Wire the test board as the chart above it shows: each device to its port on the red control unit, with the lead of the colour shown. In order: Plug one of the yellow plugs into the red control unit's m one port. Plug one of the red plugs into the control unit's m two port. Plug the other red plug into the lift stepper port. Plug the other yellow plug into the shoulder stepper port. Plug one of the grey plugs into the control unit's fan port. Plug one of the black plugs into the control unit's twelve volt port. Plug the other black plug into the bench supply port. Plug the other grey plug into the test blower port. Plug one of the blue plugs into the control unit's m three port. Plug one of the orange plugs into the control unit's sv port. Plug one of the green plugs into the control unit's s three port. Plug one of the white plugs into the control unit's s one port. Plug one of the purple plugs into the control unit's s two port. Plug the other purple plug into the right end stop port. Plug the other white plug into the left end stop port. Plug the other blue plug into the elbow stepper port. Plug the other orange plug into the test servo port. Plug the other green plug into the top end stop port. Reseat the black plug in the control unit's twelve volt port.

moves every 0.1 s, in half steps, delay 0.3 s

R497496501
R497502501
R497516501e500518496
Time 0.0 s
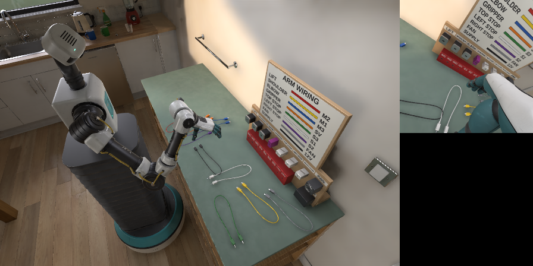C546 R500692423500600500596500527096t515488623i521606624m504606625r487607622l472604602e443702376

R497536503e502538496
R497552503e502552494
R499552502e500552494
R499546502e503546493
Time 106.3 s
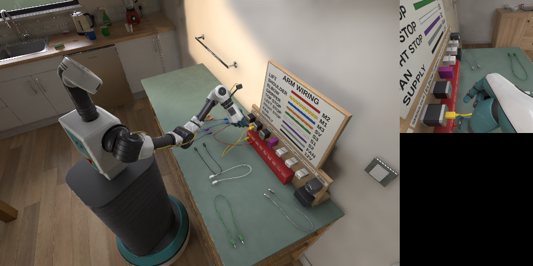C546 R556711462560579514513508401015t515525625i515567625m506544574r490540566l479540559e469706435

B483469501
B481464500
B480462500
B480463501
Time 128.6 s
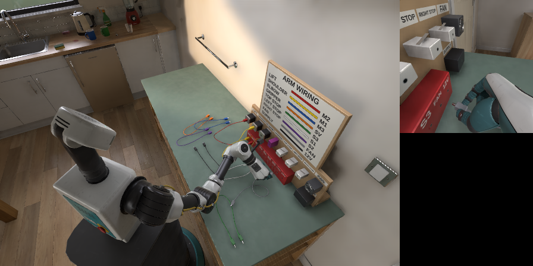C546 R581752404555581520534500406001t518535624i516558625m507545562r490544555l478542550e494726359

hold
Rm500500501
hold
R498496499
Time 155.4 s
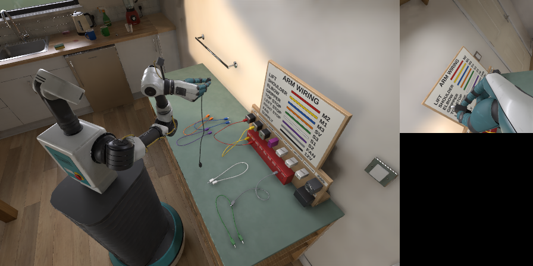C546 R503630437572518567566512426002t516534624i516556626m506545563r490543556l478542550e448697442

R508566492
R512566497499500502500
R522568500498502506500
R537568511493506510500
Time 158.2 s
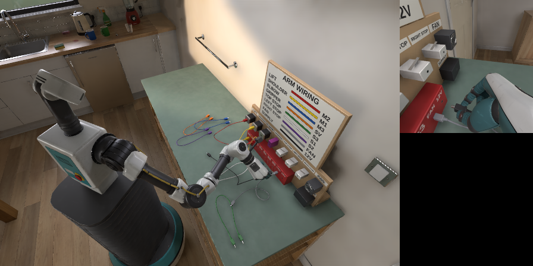C546 R579744395555580522534502406001t517534624i516556626m506545563r490543556l478542551e482711357

R509516510
Rt503527488i505473486
Rt502519493i503480491l500500499
Rt501514495i502485494
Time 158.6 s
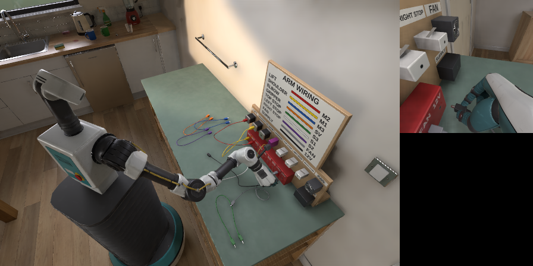C546 R586753394554582520533501405001t517534624i516556626m506545563r490543556l478542551e482714366

hold
R497496501t503514495i499484493
Ri502485494l500500501
hold
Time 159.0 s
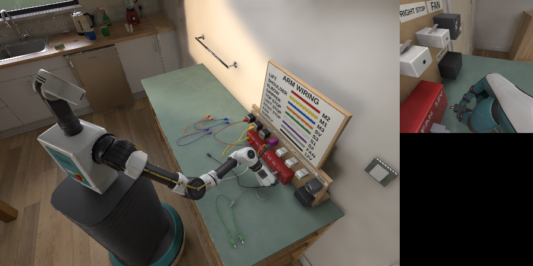C546 R586753394554582520533501406002t516534624i518556626m506545563r490543556l478542550e482714367

hold
R501496503503506499500
R506498507504510500500
R511500511506516500500t500515496l501500500
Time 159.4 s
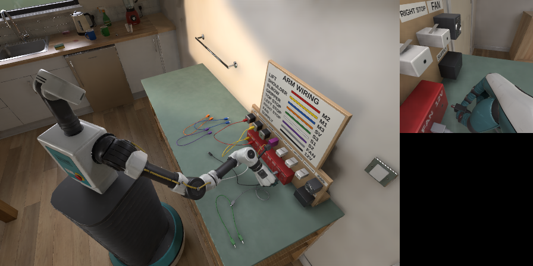C546 R586753395554582520533501406002t518533624i516556626m506545563r489543556l477542551e482714367

R512502512506518500500
R511500511504512500500
R506498507
R506494502
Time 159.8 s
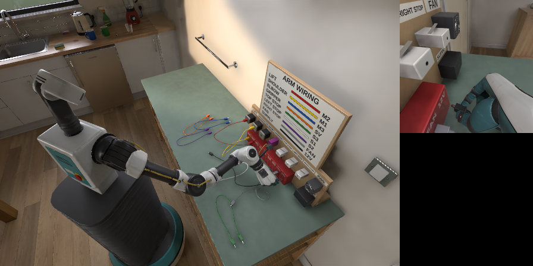C546 R588753396556581518523505403002t517533625i516556626m506545563r489543556l478542551e483713376

R504494502
R502496501
R502496501
Rt503517494i503484494
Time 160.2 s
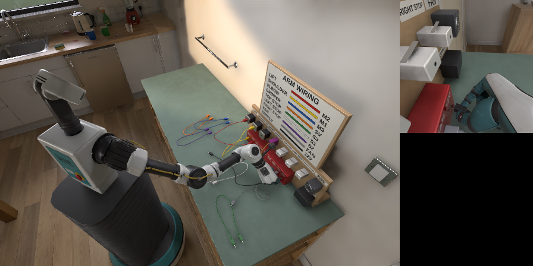C546 R590754397556581517521506402002t517533625i516556626m506545563r489543556l478542551e484711381

Rt504520493i504481492
R498496499t504523491i504478490
Rt504525490i502474487
Rt505527488i497471484
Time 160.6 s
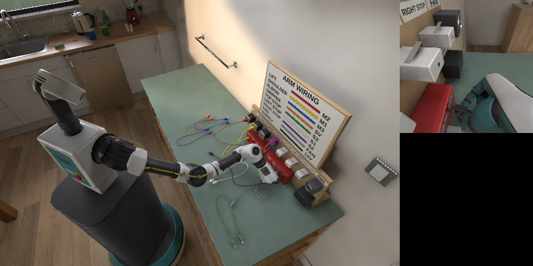C546 R591754398556581517521506402002t515534625i517556626m506545563r489543556l478542551e484711382

Rt507524490i502473487
Rt507517494i503482493m500500499
Rt506514495i502485494
R498496499
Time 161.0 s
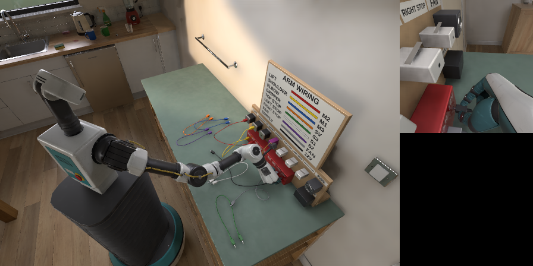C546 R591754398556581517521506402001t515535624i516556626m506545563r489543556l478542551e484711382

R505496504t504515495i500483493
R506496507t505517494m500500501
R505496509t506520493i504480492
R508496508t507523492i505477490
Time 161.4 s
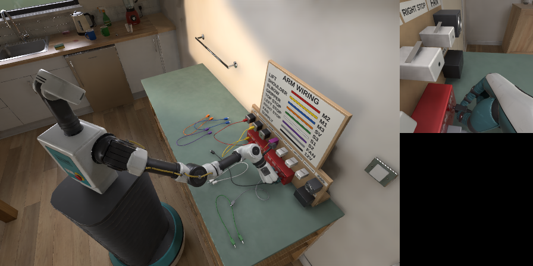C546 R591754398556581517521506403002t516534624i516556626m506545562r489543556l478542551e484711383

R511498509t507526490i505474488
R511496511t507528488i506471485
R511498511t509529487i507468484
R511498511t505529487i507468483
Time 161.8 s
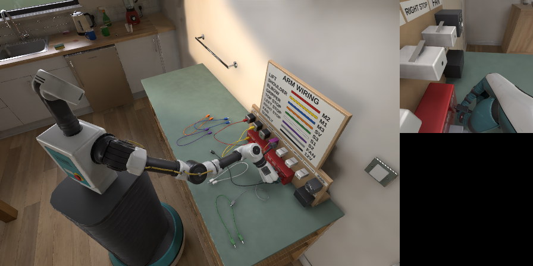C546 R591754398556581517521506402001t514535624i516557626m506545563r489543556l478542551e485709386

hold
hold
hold
hold
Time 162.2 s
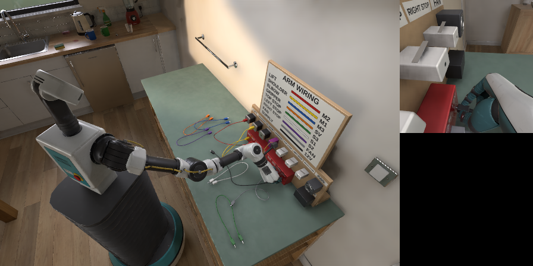C546 R592754398556581516521505402000t512537623i516558626m506545563r489543556l478542551e485708388

R496498509t507525489i506470485
R492498508t503511496i502486495
R493498506t499499500i500500499
R494498504t499497500i500502500
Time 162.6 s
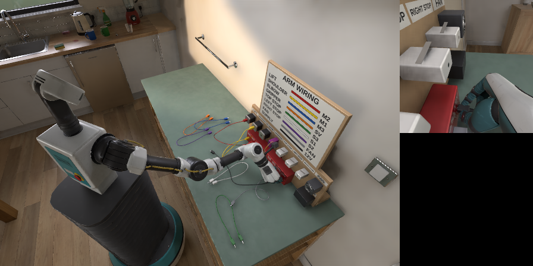C546 R593754399556581516521505402000t512537623i516558626m506545563r489543556l478542551e485708388

R494498504t499495500i500503499
Rt501490501i500507499m500500502r500499502l500499501
Rt502493501i499506499m500498507r500500504l501498505
Rt502495501i499505499m500499504r500499504l500499504
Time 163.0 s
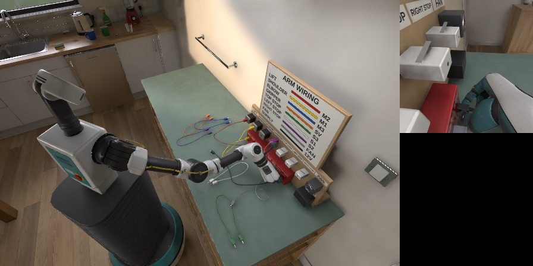C546 R593754399556581517521506402004t512535623i515563626m506545563r489543556l478542551e485709386

Rt502495501i499500500m500499507r500498507l501498504
Rt502494501i500498500m500501504l501499504
Rr500500503l501499504
R494494500t501492501i501500500m500500502r500500502l500500502
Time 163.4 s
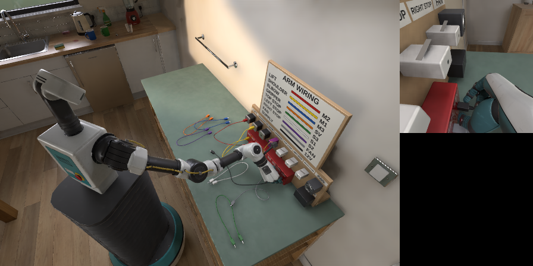C546 R592754399556581517521506403010t514531623i515569625m507544568r490542560l478540555e485709386

R492492499t500492501m500499503l500500502
R488484497t499492501i500501500m500500502
R483472495t498493501m500500502r500499501
R472458490t498494501
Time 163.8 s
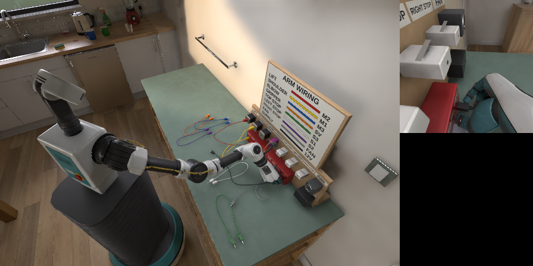C546 R592754399556581517521506402013t517528624i515568625m507544573r490541565l478539559e484710385

R460444487t499498501
R446440488500494500500t500503500
R434444496500486500500t500504499
R424454509500478500500t500504499
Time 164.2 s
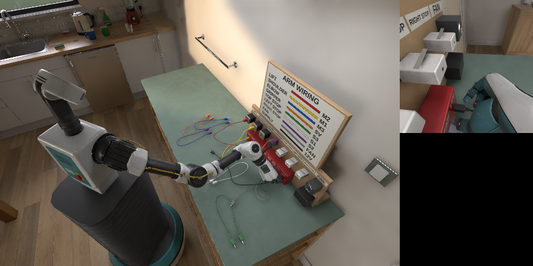C546 R588748399556581517521506402020t515521625i515568625m507544574r490540566l478539560e484712375

R417464526500468500500
R410474544500456500500
R407482561500448500500
R410488570500444500500
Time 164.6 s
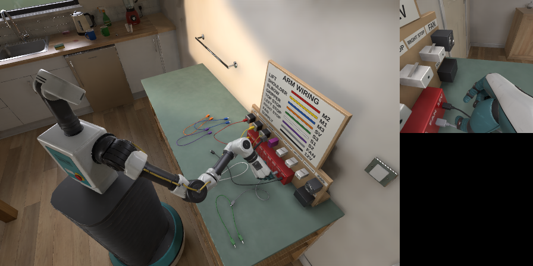C546 R573737401554580525535506407015t516525624i515568625m507544574r490540566l478539560e483709354

R410490575500442500500
R408492579500440500500
R409490577500440500500
R409488577501440498500
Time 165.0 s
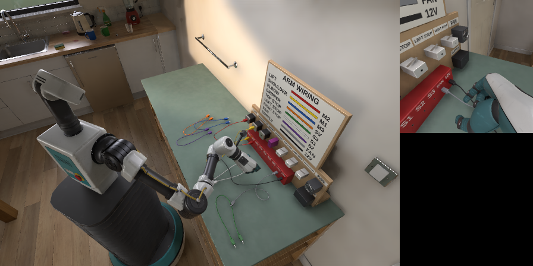C546 R556735413544580541564505423015t516526624i515568625m507544574r490540566l478539560e484699339

R407486576499440497500
R407486576501440498500
R405482575501438498500
R406482573501438498500
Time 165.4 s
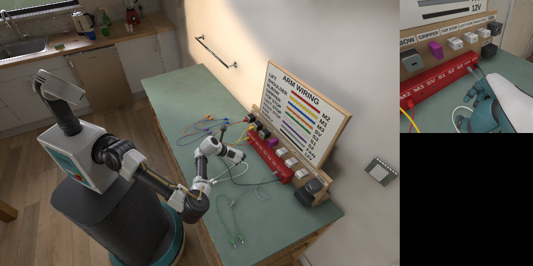C546 R535733430522580556592503460015t516526624i515568625m507544574r490540566l478539560e485691335

R405482571501440498500
R404480568501440498500
R406478564499438497500
R410480560499440497500
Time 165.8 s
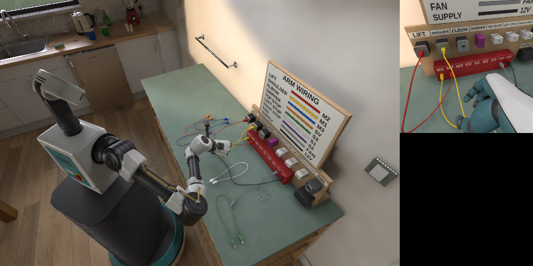C546 R518730443500580560600502497015t516526624i515568625m507544574r490540566l478539560e480703336

R411480558501440498500
R412480554501440498500
R417482554499438497500
R433490552499442497500
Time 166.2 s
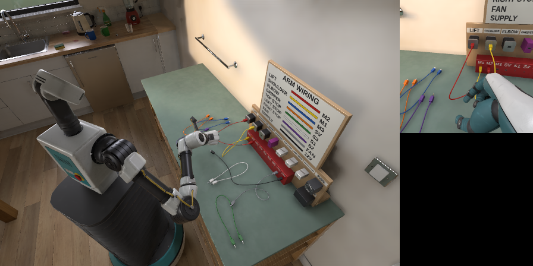C546 R498727456476580555592501538015t516526624i515568625m507544574r490540566l478539560e472717346

R452498551498446499500
R471506544500456500500
R487508531500470500500
R497508518501484498500
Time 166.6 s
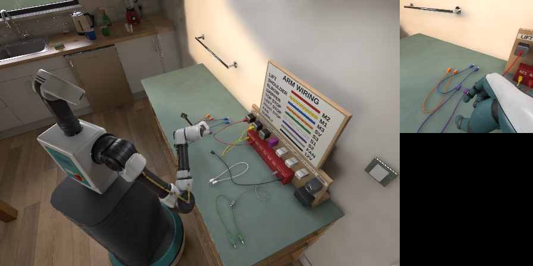C546 R482724466457581540569500573015t516526624i515568625m507544574r490540566l478539560e468726363

hold
hold
R498496499
hold
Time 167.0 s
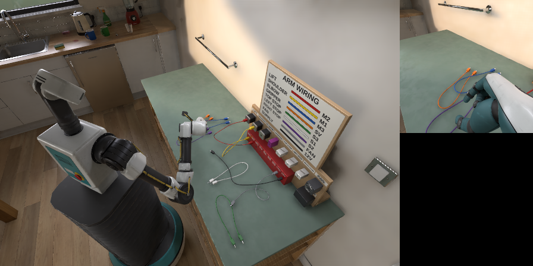C546 R480726472451581531553500584015t516526624i515568625m507544574r490540566l478539560e467728370

hold
hold
hold
R499498502
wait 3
B501497496
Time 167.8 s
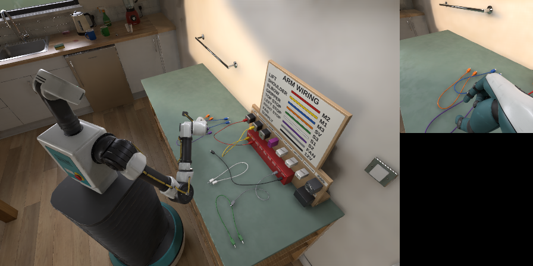C546 R480726472451581532554500584015t516526624i515568625m507544574r490540566l478539560e467728370

B504489483
B508477465
B511468451
R508502497499500502500 B512463445
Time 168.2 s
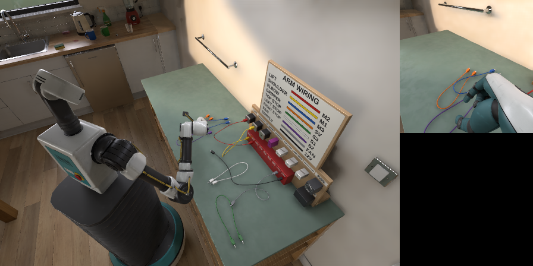C546 R483726470452581533556499583015t516526624i515568625m507544574r490540566l478539560e469728367

B511466449
B509474460
B505486479
hold
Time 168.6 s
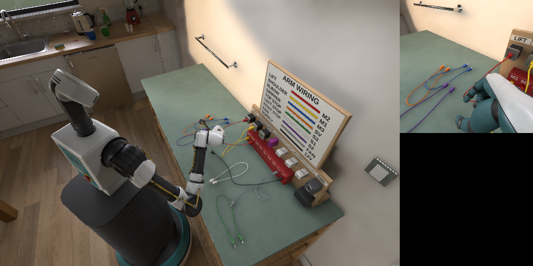C546 R511727449456581540567500574015t516526624i515568625m507544574r490540566l478539560e480727351

hold
hold
hold
hold
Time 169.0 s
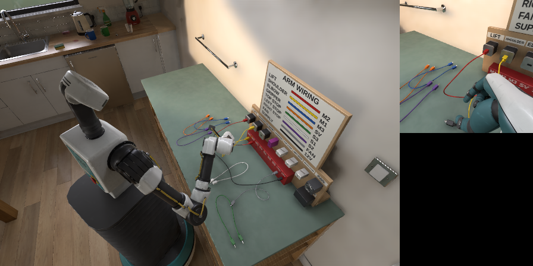C546 R515726445458581541570500571015t516526624i515568625m507544574r490540566l478539560e481728348

hold
hold
hold
hold
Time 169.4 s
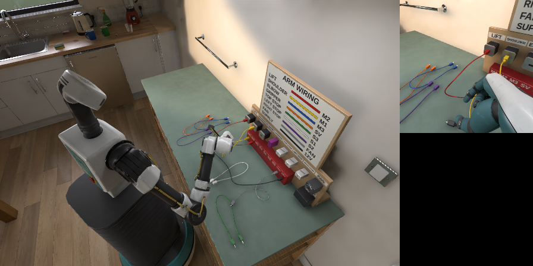C546 R516727444458581541570500571015t516526624i515568625m507544574r490540566l478539560e482727347

hold
R497508503
R493520506
R489540511
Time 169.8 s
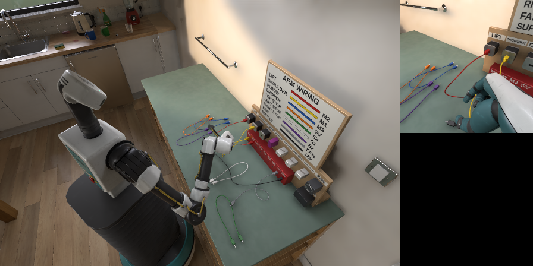C546 R516726444458581541570500571015t516526624i515568625m507544574r490540566l478539560e482728347

R485556515
R483568521
R483574521
R481574520
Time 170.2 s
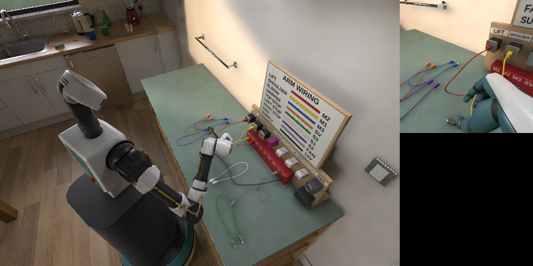C546 R514734446458581541570500571015t516526624i515568625m507544574r490540566l478539560e475732350

R481572518
R484564517
R488554512
R490542509
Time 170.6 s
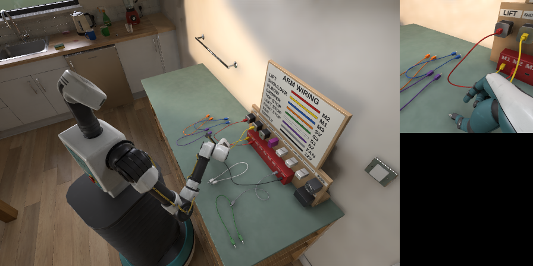C546 R511750451458581541570500571015t516526624i515568625m507544574r490540566l478539560e464738357

R493530506
R494520504
R497510503
R497504501
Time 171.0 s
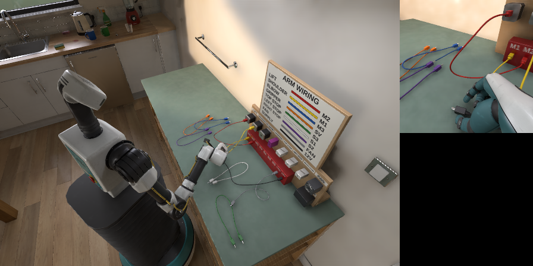C546 R509760453458581541570500571015t516526624i515568625m507544574r490540566l478539560e458740359

hold
Rt499500500
hold
Ri500499500
Rt499504500i500495500
hold
Rt499505500i500494500
R497498501502500501500t499505500i500494500
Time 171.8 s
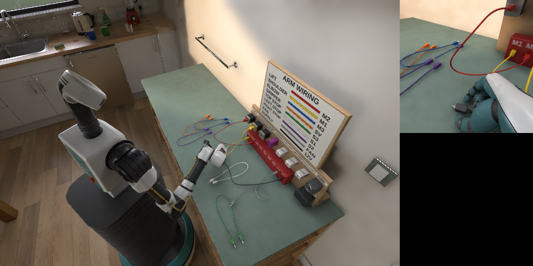C546 R509762453458581541570500571015t516526624i515568626m507544574r490540566l478539560e457740359

Ri500494500
Rt500505500i501494500
Rt500505500i501494500
Rt499501500i500496500
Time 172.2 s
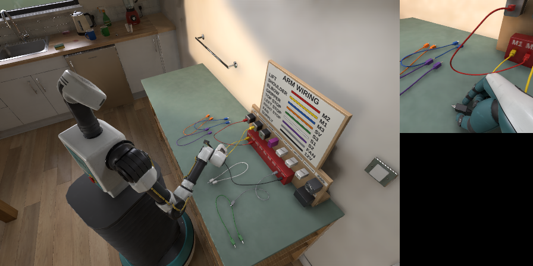C546 R509762453458580542570500571005t516531625i515560626m507544575r490540566l478539560e458740359

Rt500513496i502486495m500500498r500501499l501500499
Rt502526490i505474488m500500497r500500497l501500497
Rt503530488i506471486m500500497
Rt501522492i504479491m500500497r500500497
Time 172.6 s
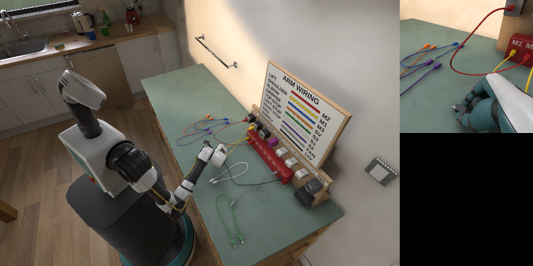C546 R509762453458580542570500571003t516532625i516557627m507544574r490540566l478539560e458740359

Rt501517495i503484494m500500497r500500497l501500497
Rm500500497
R497492501m500500497r500500497
R496484498m500500497r500501497l500500498
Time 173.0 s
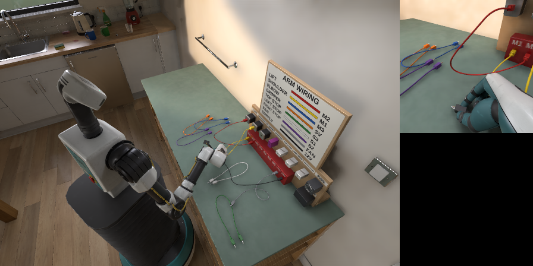C546 R509762453458580542570500571001t516534625i516556626m507544570r490540562l479539556e458740359

R491468496
R483452493m500500497r500501497l500501498
R480434485497504501500
R482424475495508502500
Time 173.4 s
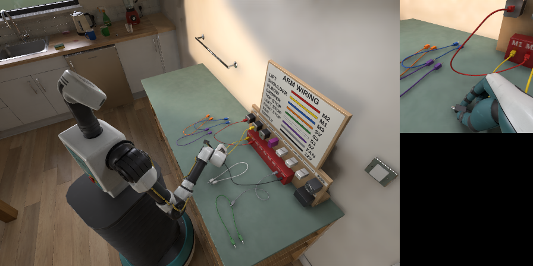C546 R509760453458580542570500571001t515534625i517556626m507544567r490540559l479539554e458740359

R503422462491516507500t502520493i503480492m500501498r500501499l500501499
R529426452484526513500t502523491i503477490
R557438442479538515500t502526490i503474488r500501499l500501499
R576450434478546517500t503529488i503471486r499501499l500501499
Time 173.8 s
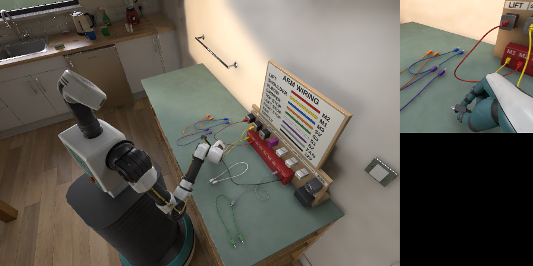C546 R506745448459581542575504566001t515534625i517556626m507544564r490541557l479540552e460739355

R584458429479550515500t505531486i504469483
R586462425479552513500t507532485i505467482r500501499
R585468423481554509500t507525490i504474488m500500499
R582474424482556506500t507517494i503483493r500501499
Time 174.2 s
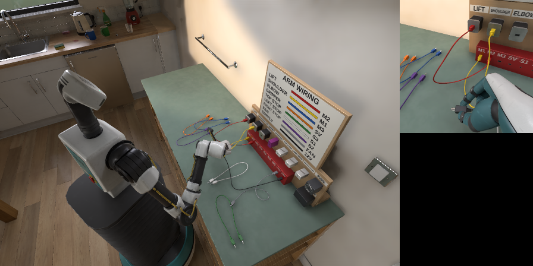C546 R518735436461582542588519544001t512535624i518556626m507545563r490542556l478542551e478729344

R583480422483558504500t506516495i502484494
R585484421485558500500
R584490420488558497500i501483493
R582494419490558493500
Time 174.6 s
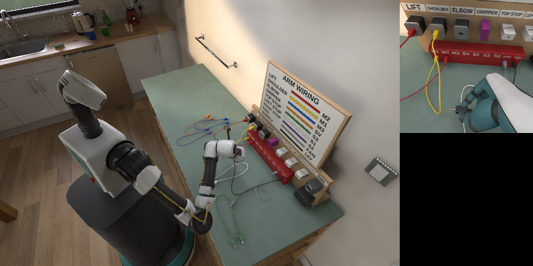C546 R536730419473586544596529504001t514534625i518556626m507545562r490543555l478542551e491713330

R579498421490556492500
R579504421492556488500t502518494i502481493
R577508420495556485500
R578512418497556481500t502521492i503478491
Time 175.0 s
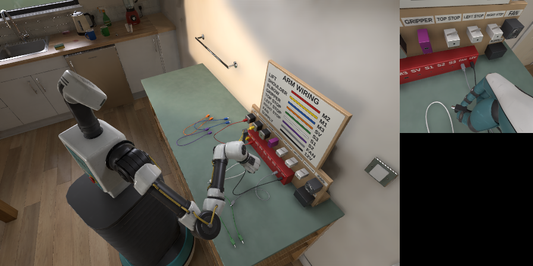C546 R554729402493590544589525463001t516534625i517556626m507545562r490543555l478542551e496700321

R576518417496556479500t503524491i505475489m500500501
R573526420497554477500t503527489i505473487
R570532421497552475500t503530487i505470484
R568538427500548474500t504533485i507468482
